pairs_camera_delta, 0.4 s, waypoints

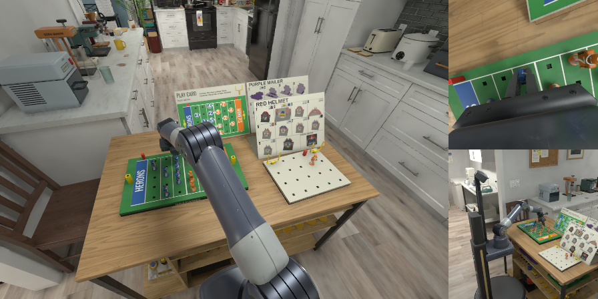R -248 15 944, -9 45 89, 97 -16 18, 14. Base. Head -14 44. Camera 726, 0 -72 -69

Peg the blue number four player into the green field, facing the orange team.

position x=+1 y=+1 z=+1 rotation rx=+0.0 ry=+0.1 rz=-0.1 grip=+15 | base forward=+0 left=+0 turn_left=+0.0
